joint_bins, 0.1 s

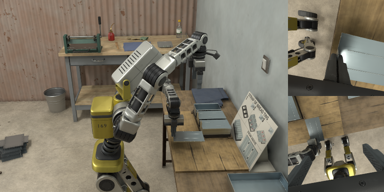R joints 155 3 -130 57 -22 107 -141, 399 -59 518, 0 0 -100, 0 -100 0, 110. L joints 77 39 -85 127 -100 93 -5, 320 107 109, 0 0 -100, 100 -5 0, 1. Torso joints 404. Base. Camera 98 -1371 1095, 3 90 -44, 100 -4 -2

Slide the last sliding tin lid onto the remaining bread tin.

128 128 128 128 128 128 128 255 131 142 134 133 136 131 120 0 128 128 128 128
